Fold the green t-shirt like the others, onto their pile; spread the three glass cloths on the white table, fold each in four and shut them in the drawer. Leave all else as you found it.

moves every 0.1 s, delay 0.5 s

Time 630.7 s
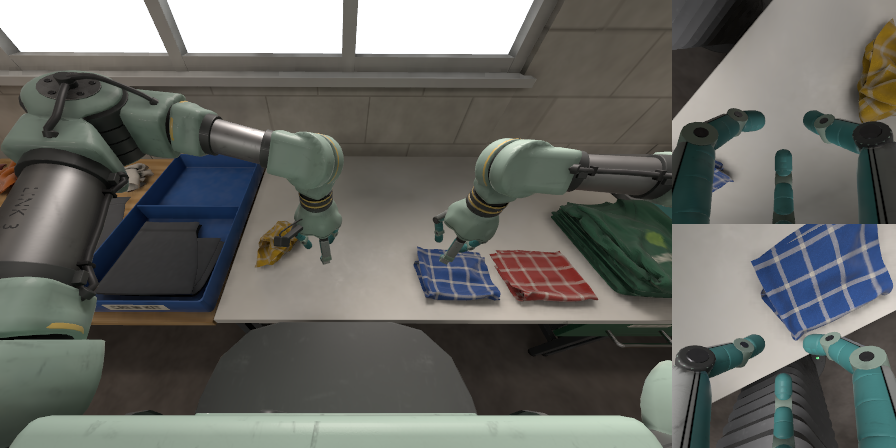C549 R567608327501600508546507411042t500471647i525514646m475514647e629539288 L491608327500600504402499522042t500529647i525486646m475485646e425532321 E500549

hold
hold
hold
hold
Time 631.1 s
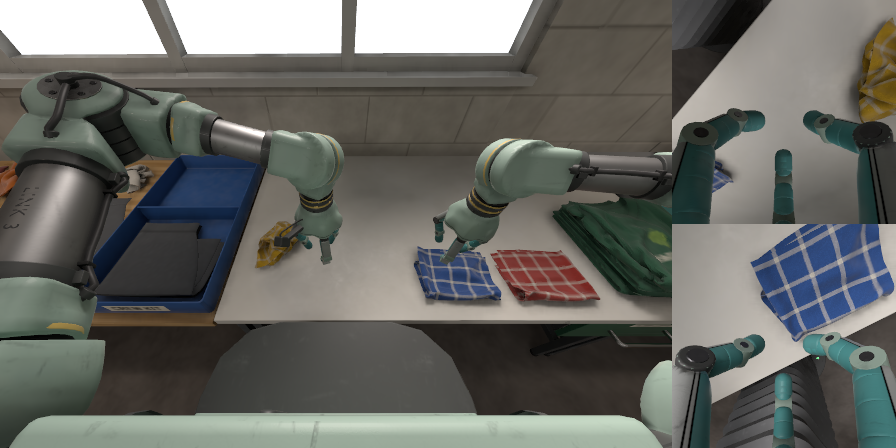C549 R565609327500600508546508411042t500471647i525514646m475514647e625539288 L490608327499600504402499522042t500529647i525486646m475485646e421532321 E500549

hold
hold
hold
L491501501500502500500t500496500i497501500m503502500
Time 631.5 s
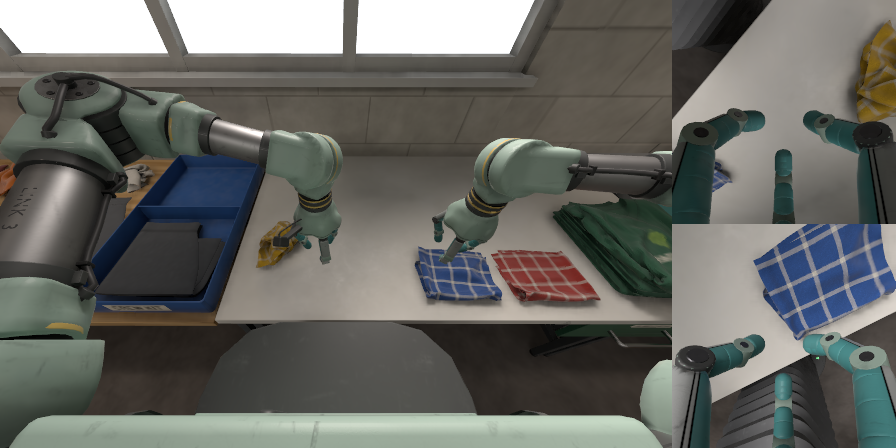C549 R566608327500600508546507412042t500471647i525514646m475514647e627539288 L491608327500600504402499522042t500529647i525486646m475485646e423532321 E500549

L482504503500505500500t500495500i497502500m504503500
L470508506500509500500t500495500i497502500
L460511508499513500500t500497500i497502500m503502500
L453513509499515500500t500494498i493504498m507504497
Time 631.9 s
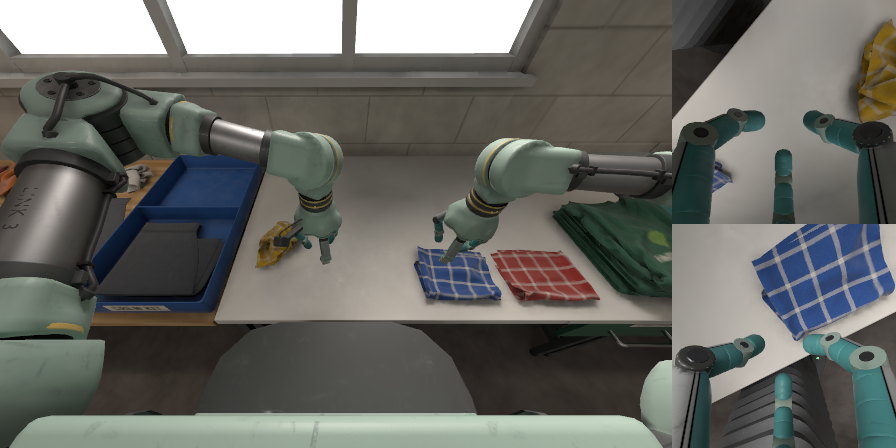C549 R566608327500600508546508411042t500471647i525514646m475514647e626539288 L490608327500600504402499522042t500529647i525486646m475485646e422532321 E500549

L451514510499516500500t500499500i498501500m501501500
L450515510499517500500t500494498i494504497m507504497
L451515510499518500500t500502501i502499501m498499501
L452516510499519500500m498499501
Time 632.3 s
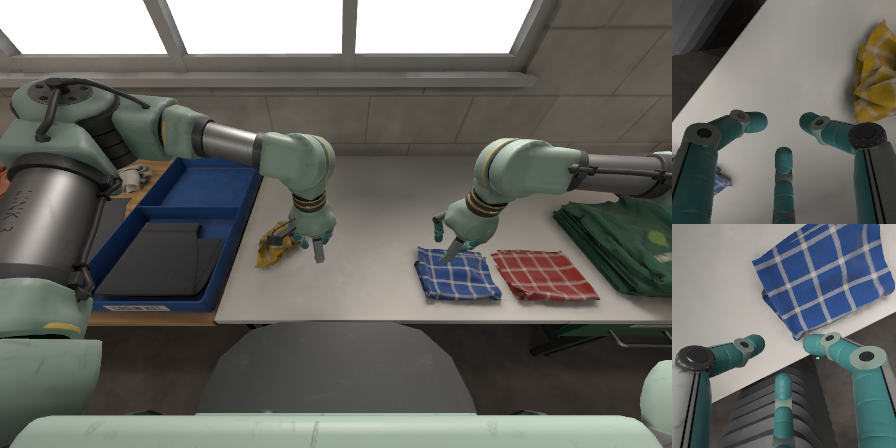C549 R566608327500600508546508412042t500471647i525514646m475514647e626539288 L486609328500600503403499526034t500524646i522487646m479487646e418534320 E500549

L453516510499520501500i503498502
L457517510500521501500
L462517509500522501500
L468519508499522500500
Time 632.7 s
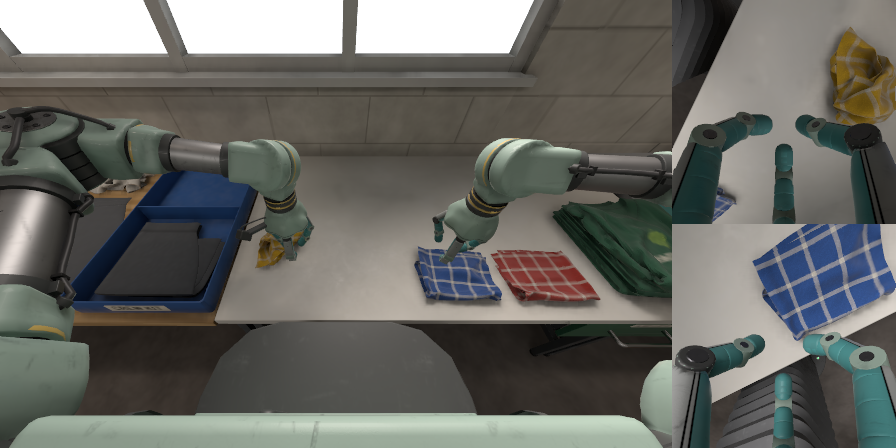C549 R566608327500600508546507411042t500471647i525514646m475514647e627539288 L470614332501600502411500545022t500519645i517490645m484491645e400543313 E500549

L472522509499521500500
L474528510500520500500
L476533510500519500500
L481532508500517500500
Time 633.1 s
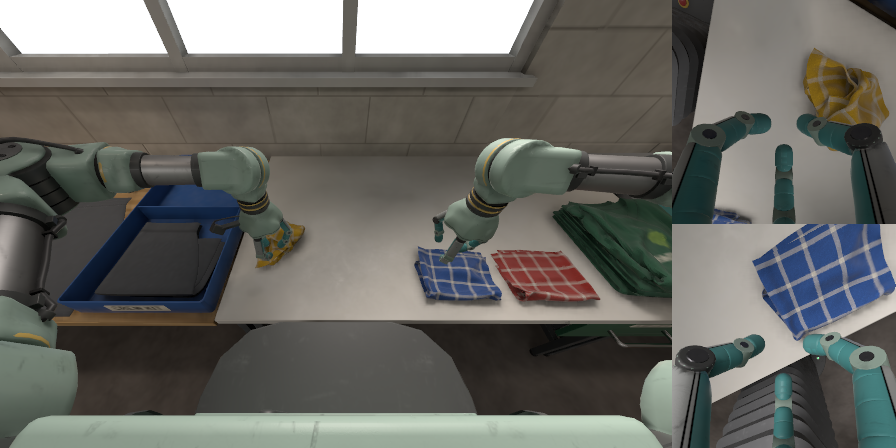C549 R566608327500600508546507411042t500471647i525514646m475514647e627539288 L456619335500600501421500561028t500522646i520489646m481489646e392548308 E500549

L487526505500514500500
L493516502501509500500
hold
hold
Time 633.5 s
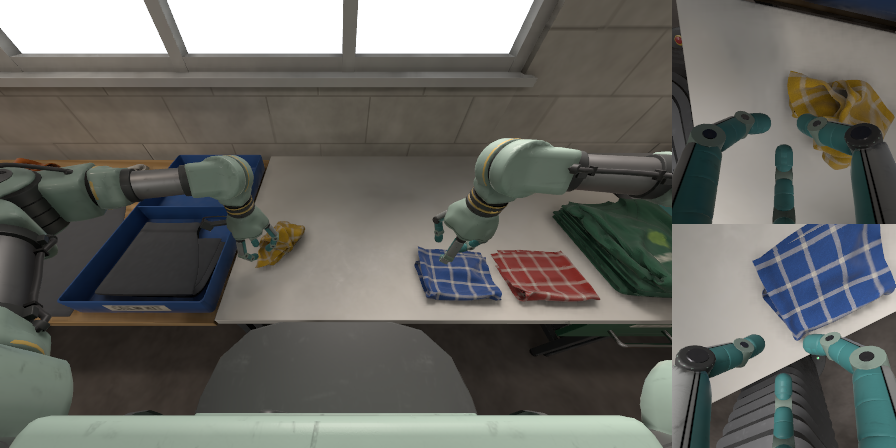C549 R566608327500600508546507411042t500471647i525514646m475514647e627539288 L447627338501600500438501578029t500522646i520489646m481489646e386555304 E500549

hold
hold
hold
L500502500
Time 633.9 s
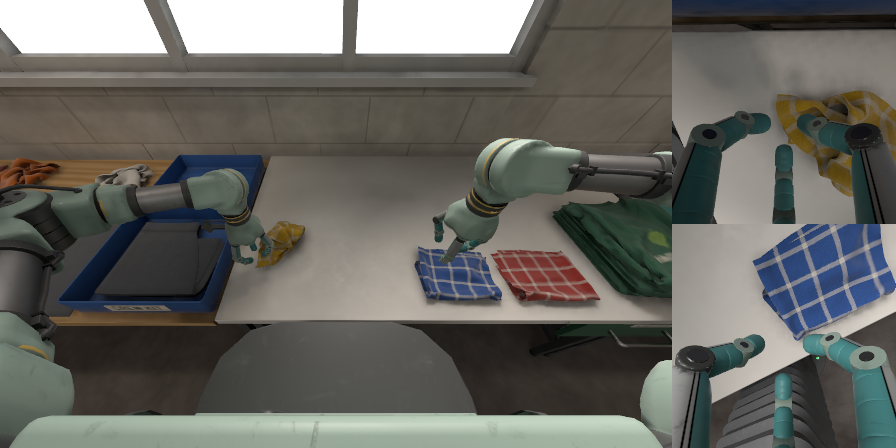C549 R566608327500600508546507411042t500471647i525514646m475514647e627539288 L442636341501600499452501588029t500522646i520489646m481489646e385562302 E500549

L499506501500500499500i499500500
L499511503500500498500
L498515504500500497500
L498517504500500496500
L497518504500500496500
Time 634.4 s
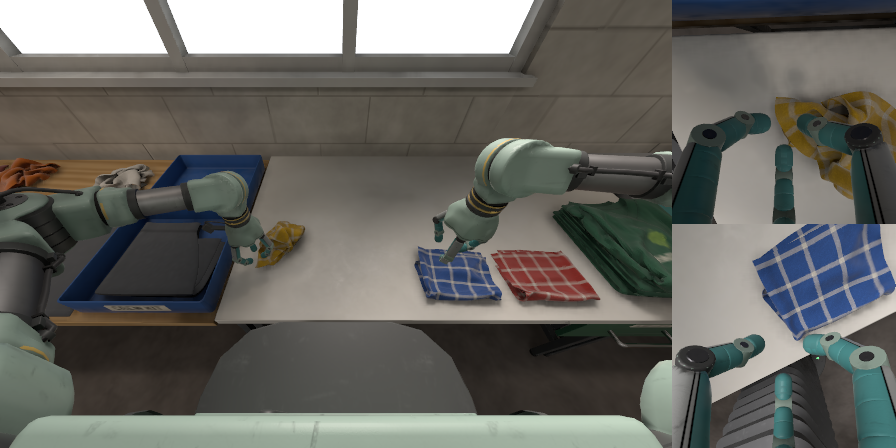C549 R566608327500600508546507411042t500471647i525514646m475514647e627539288 L441637341501600500453500588029t500522646i520489646m481489646e384563301 E500549

L498516503500500496500
L498513502
L499510502501500498500
L499508500
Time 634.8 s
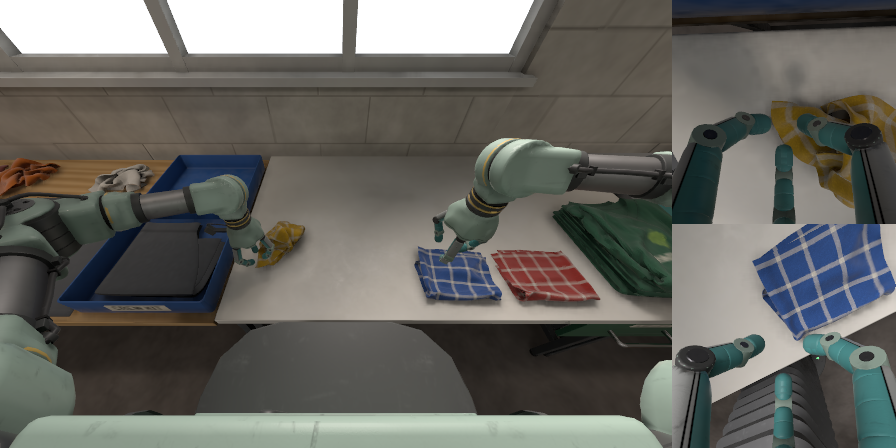C549 R566608327500600508546507411042t500471647i525514646m475514647e627539288 L441641342503600500453502588028t500522646i519489646m481489646e384565301 E500549

L500507500
L500506499
hold
hold
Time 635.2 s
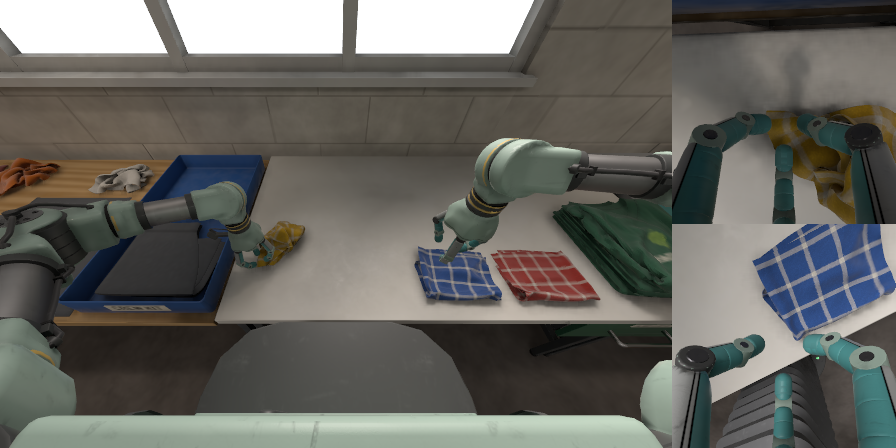C549 R566608327500600508546507411042t500471647i525514646m475514647e627539288 L441646343506600499453504588028t500522646i519489646m481489646e384570300 E500549

hold
Lt500497500i497502500m503501500
Lt500496500i496502500m503502500
Li496503500
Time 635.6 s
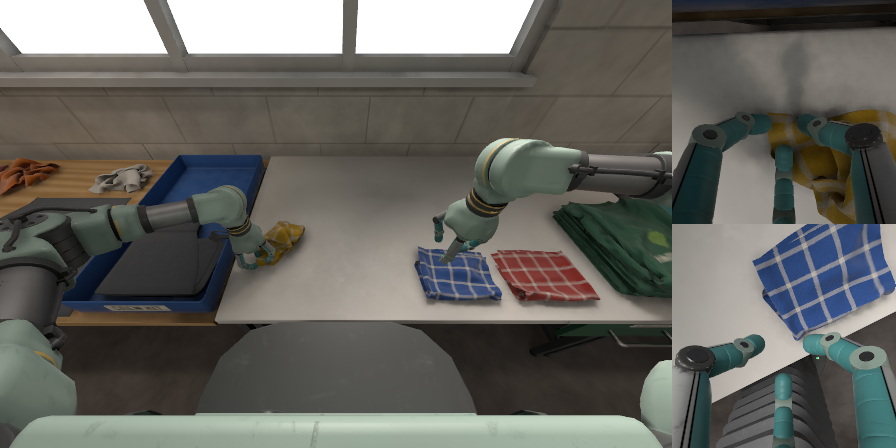C549 R566608327500600508546507411042t500471647i525514646m475514647e627539288 L441649344507600500453503588028t500522646i519489646m481489646e384571299 E500549

Lt500496500i496503500m503502500
Li496503500m503502500
Lt500497501i496502500m503502501
Lt500497501i496502500m504502500
Lt500496501i496502500m504502500
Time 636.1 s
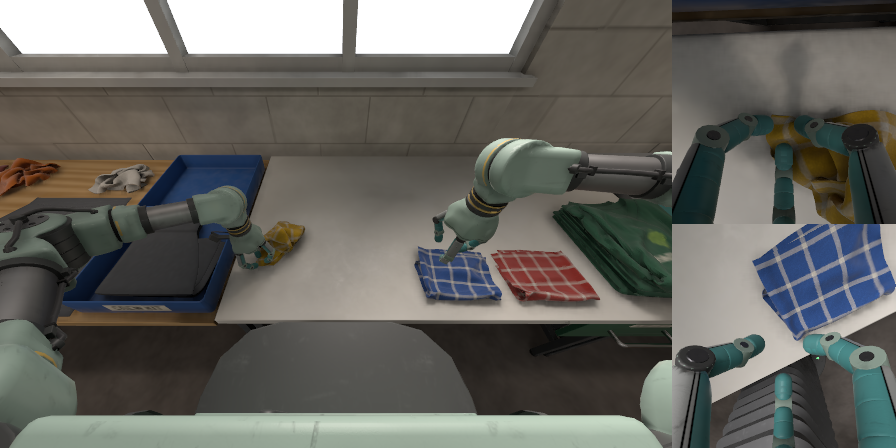C548 R566608327500600508546507411042t500471647i525514646m475514647e627539288 L441649344507600500453503588022t500519646i516490646m483490646e384572299 E500549

Lt500495500i496503500m505503500
Lt500495500i495503500
Lt500494500i495503500m505503500
Lt500494500i494504499m507504499
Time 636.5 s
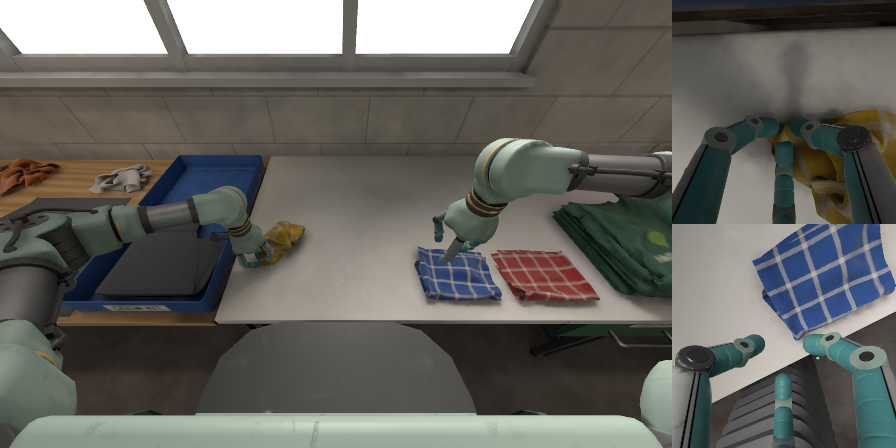C548 R566608327500600508546507411042t500471647i525514646m475514647e627539288 L441649344507600500453503588014t500515646i512493647m486492647e384572299 E500549

Lt500497499i496503498m504502498
Lt500488494i484509491m515509491
Lt500480488i474515482m525514483
Lt500475484i469519475m530517477
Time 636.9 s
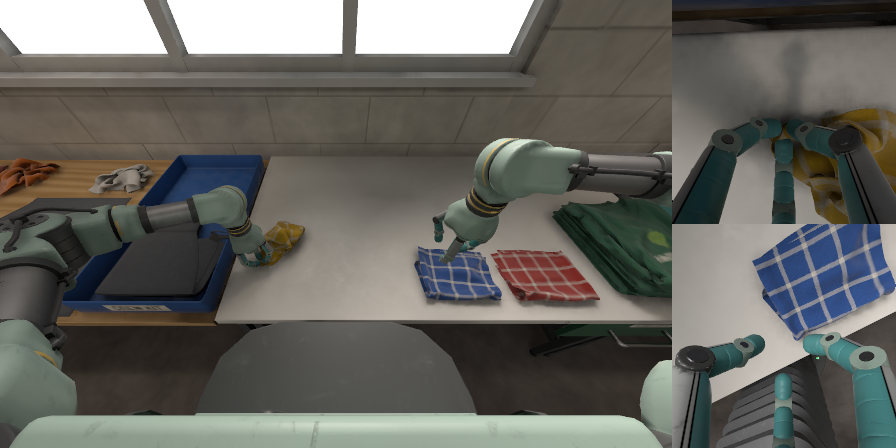C548 R566608327500600508546507411042t500471647i525514646m475514647e627539288 L441649344507600500453503588008t500511647i510494648m488493648e384572300 E500549

Lt500478486
Li472515477
hold
hold
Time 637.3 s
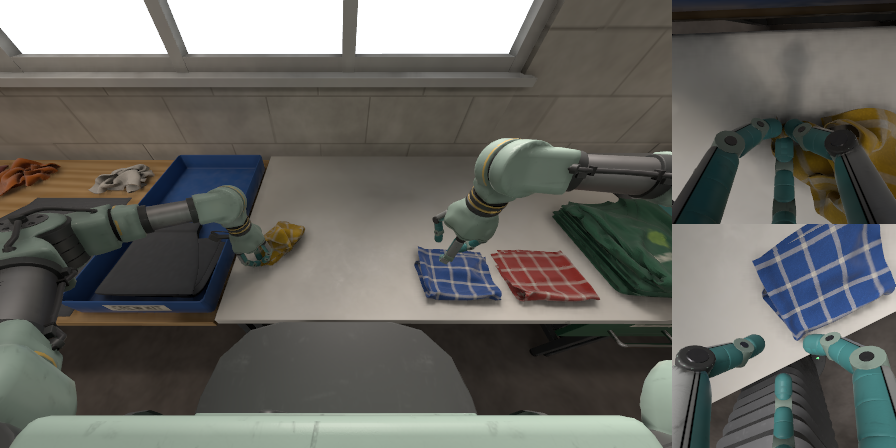C548 R566608327500600508546507411042t500471647i525514646m475514647e627539288 L441649344507600500453503588001t500508647i507496648m491495647e384571300 E500549

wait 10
L500496498
L500490498
L501481498
L501473499m526515479
L502467499
L502466499
L502470499
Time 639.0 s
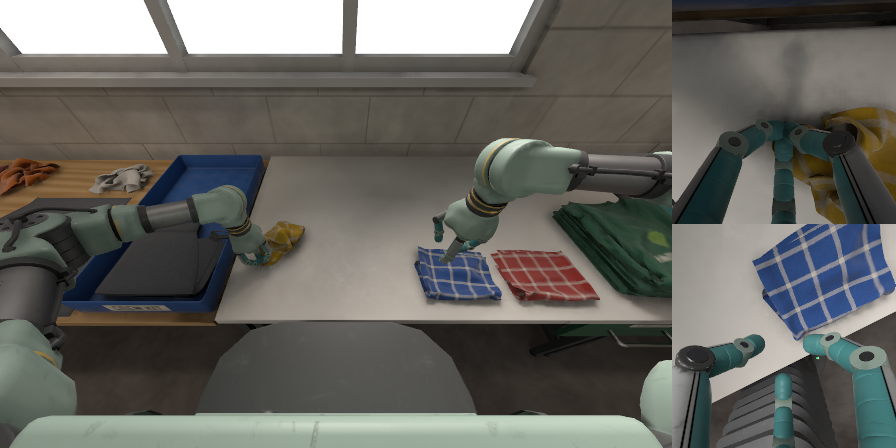C548 R566608327500600508546507411042t500471647i525514646m475514647e627539288 L441648344507600500453503588000t500505646i506497647m492495647e384571300 E500549

L501477499
L501485499
hold
hold
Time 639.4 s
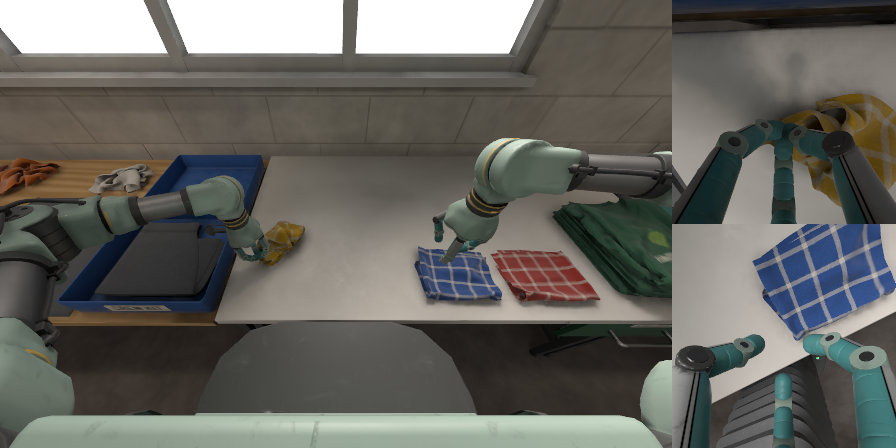C549 R566608327500600508546507411042t500471647i525514646m475514647e627539288 L441640343507600500453503588000t500505645i506497647m494496646e383567300 E500549

hold
hold
hold
hold
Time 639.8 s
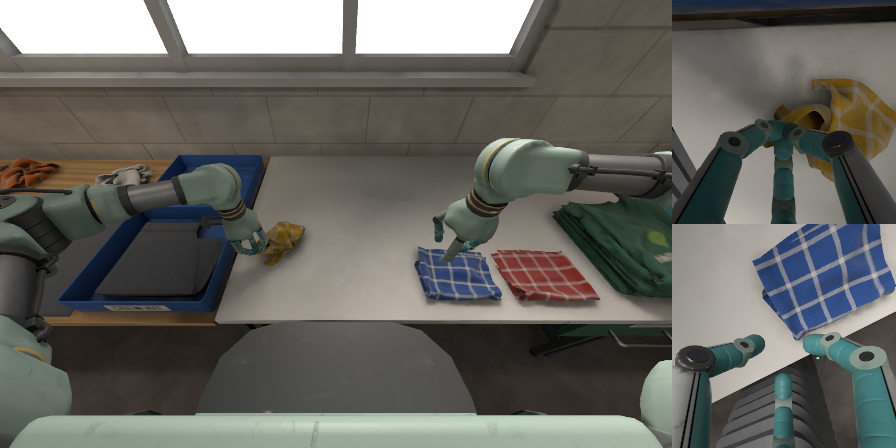C549 R566608327500600508546507411042t500471647i525514646m475514647e627539288 L442633344507600500453503588000t500505645i506497647m494496646e383563300 E500549

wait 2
L502493502
L504487504501500500500
L507478508502500501500
L509472510503500501500
L510467511503500501500
L510465511503500501500
L509464510503500501500
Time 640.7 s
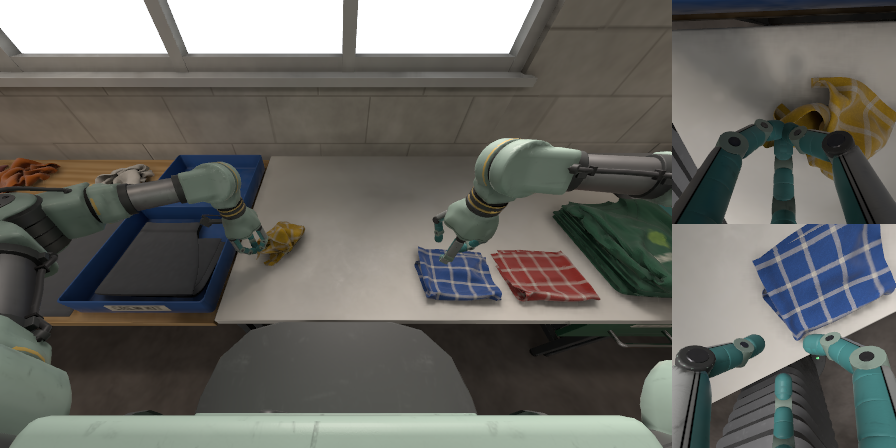C549 R566608327500600508546507411042t500471647i525514646m475514647e627539288 L442632344507600500453503588000t500505645i506497647m494496646e383562301 E500549

L509463509503500501500
L509463509503500501500
L508463509503500501500
L508463509505500500500
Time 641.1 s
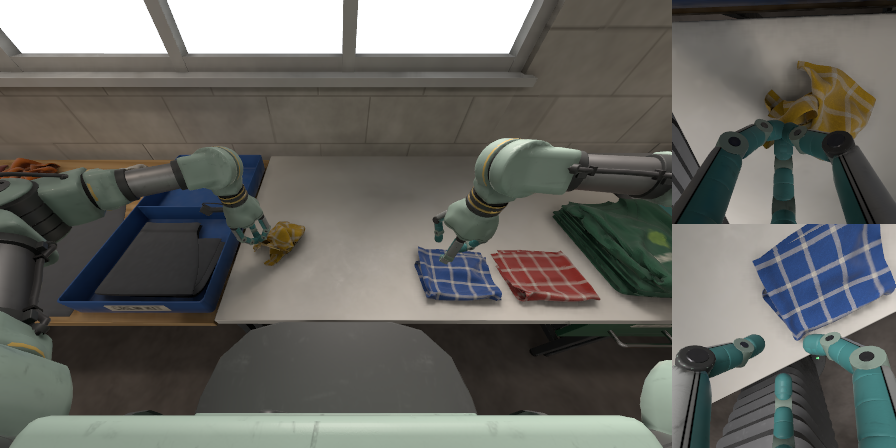C549 R566608327500600508546507411042t500471647i525514646m475514647e627539288 L445624347506600503453500588000t500505645i506497647m494496646e385558303 E500549

L508463509506500499500
L508462508507500499500
L507462507508500499500
L507463507508500499500
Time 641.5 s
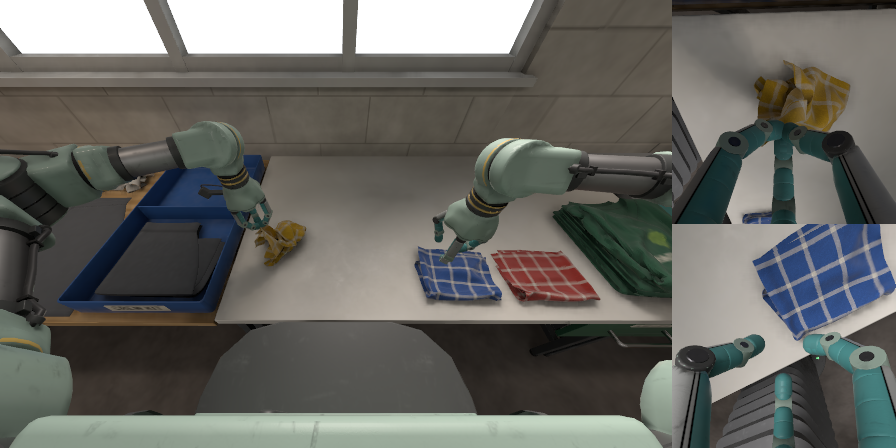C549 R566608327500600508546507411042t500471647i525514646m475514647e627539288 L448612351505600506453497588000t500505645i506497647m494496646e388551305 E500549

L507463507507500498500
L507463507507500498500
L507462506506500498500
L507462506506500499500
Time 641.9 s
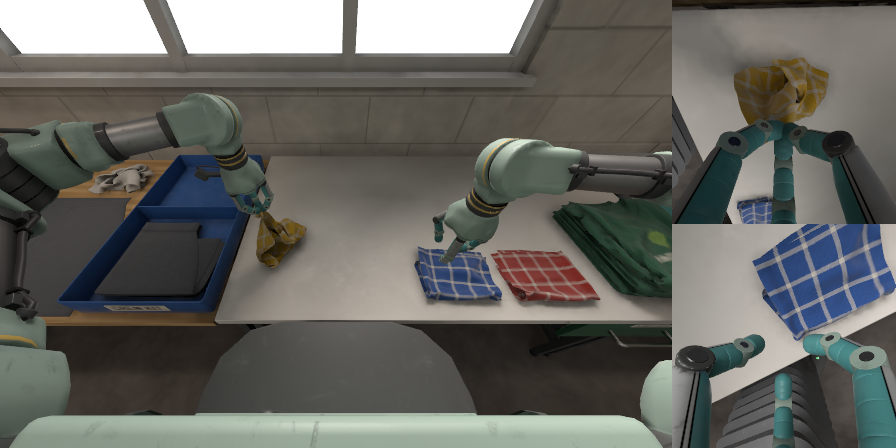C549 R566608327500600508546507411042t500471647i525514646m475514647e627539288 L450601354506599513453491588000t500505645i506497647m494496646e389544306 E500549

L507462506506500499500
L507462506507500499500
L506462506507499499500
L506462505507499499500
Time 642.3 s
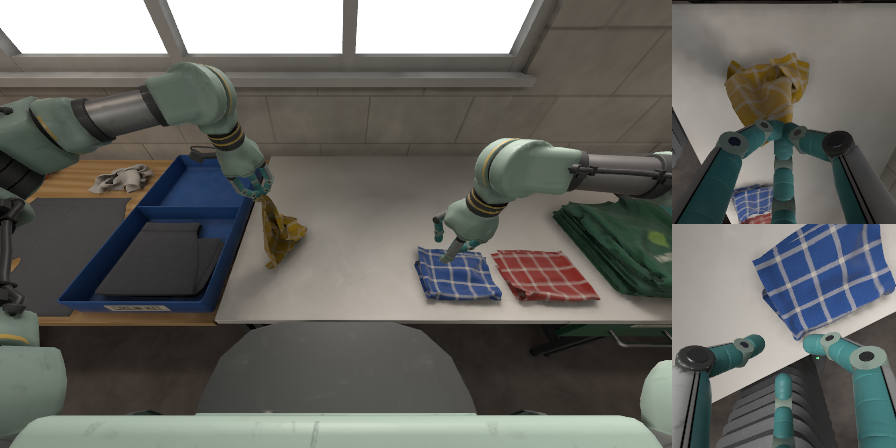C549 R566608327500600508546507411042t500471647i525514646m475514647e627539288 L453589357507598521453485587000t500505645i506497647m494496646e390538306 E500549

L506462505507500499500
L506462504507500498500
L505462504507500498500
L505461504507500498500
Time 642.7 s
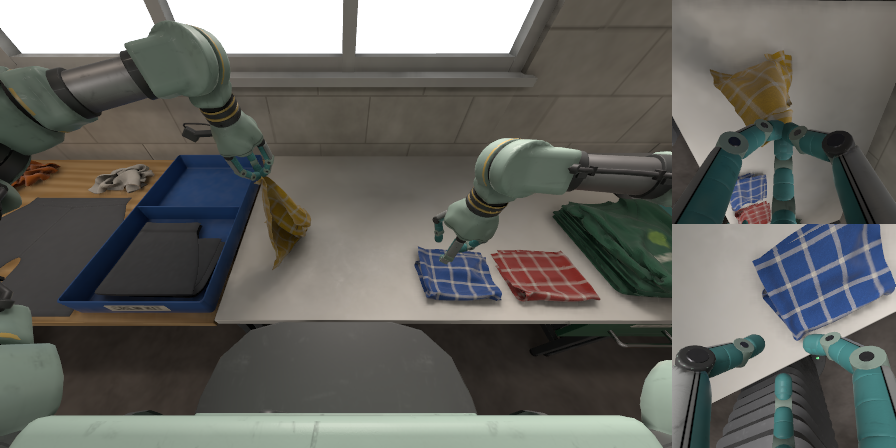C549 R566608327500600508546507411042t500471647i525514646m475514647e627539288 L455576360508596528452479585000t500505645i506497647m494496646e392531305 E500549

L505461503507500498500
L505461503507500498500
L504462503507500498500
L504462503507500498500
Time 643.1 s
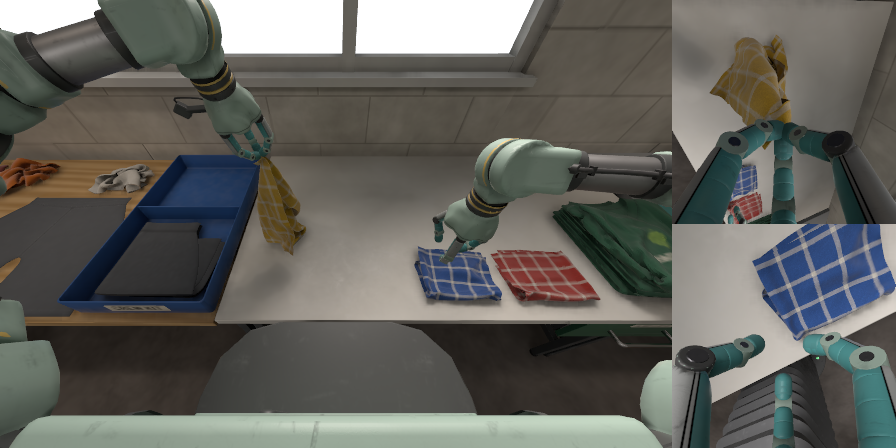C549 R566608327500600508546507411042t500471647i525514646m475514647e627539288 L457565362510593535452474584000t500505645i506497647m494496646e393526305 E500549

L504462503507500498500
L504461503507500498500
L504461503507500499500
L503461502507500499500
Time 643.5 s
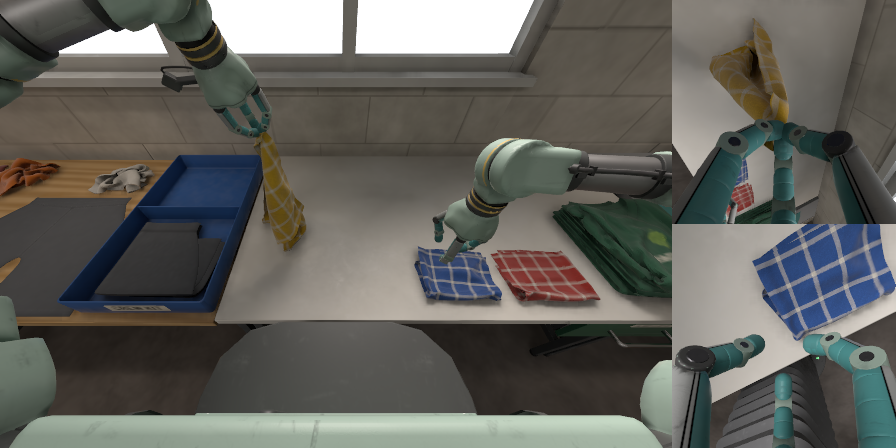C549 R566608327500600508546507411042t500471647i525514646m475514647e627539288 L459553364512590542451469581000t500505645i506497647m494496646e395521304 E500549

L503462502507500498500m524516480
L503462501507500498500
L503463501507500498500
L502467501506500498500
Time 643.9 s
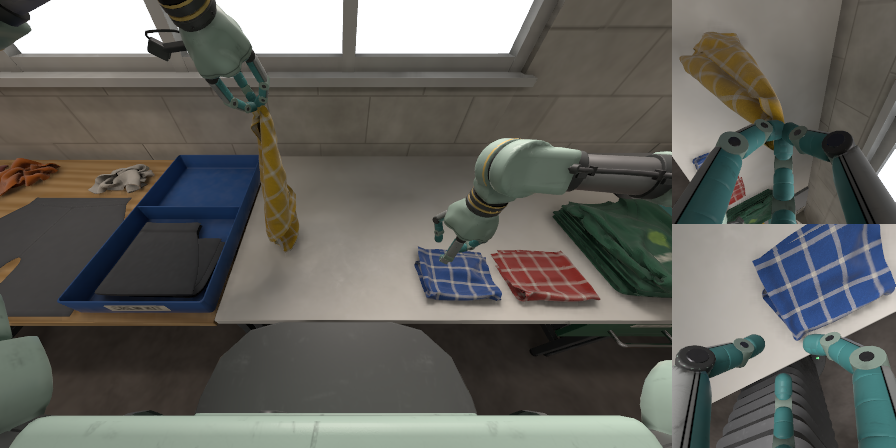C549 R566608327500600508546507411042t500471647i525514646m475514647e627539288 L460541366513586548450464579000t500505645i505496647m496495646e396516302 E500549

L501474500505500499500
L501483499t500483489i475515480m522514482
L500491499502500500500t500490494i483510488m514509490
Lt500496497i491505494m506504496
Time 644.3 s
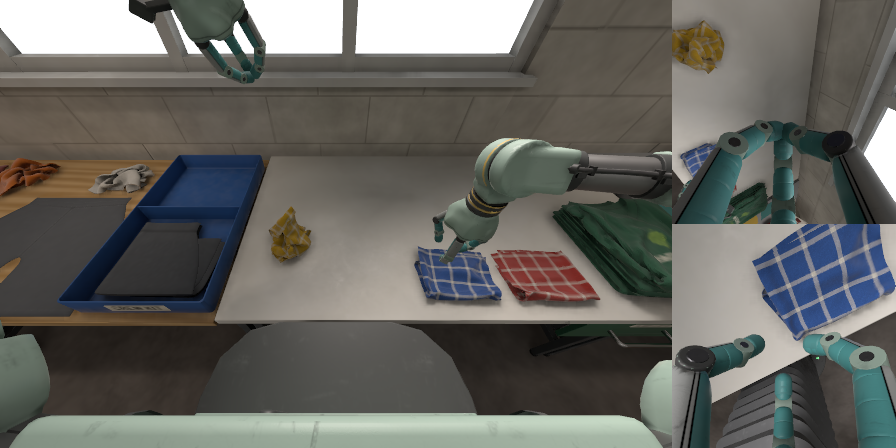C549 R566608327500600508546507411042t500471647i525514646m475514647e627539288 L462529367515582555450459576000t500505646i505496647m495496646e398511301 E500549

Lt500499499i495502497m502501498
Lt500499499
Li495502497m503501498
hold
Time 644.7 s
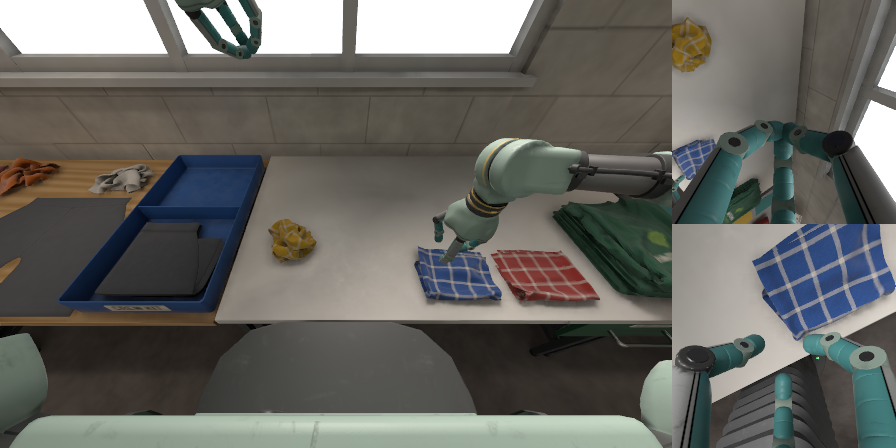C548 R566608327500600508546507411042t500471647i525514646m475514647e627539288 L462521367516579559449455574000t500505646i505496647m495496646e400507300 E500549

hold
L499499498
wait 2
R491499502500502500500t500502499i498499499m503499499 L496501497499500499500t500501499i497501498m502500499
R481499505500504501500t500510497i488494496m512493496 L494503496t500510500i506495499m494496500
R467499510500507501500t500502499i497499499m503499499 L489507495497501498500t500520501i516490500m485490501
R456499514500509502500t500509497i488493495m512493495 L486511494496501497500t500521501i519488500m482489501
R449500516500511502500t500496502i504502502m497502502 L483513493495502496500
R446501517500512502500t500504499i495497498m506497498 L482515493495502496500i507496500m493497500
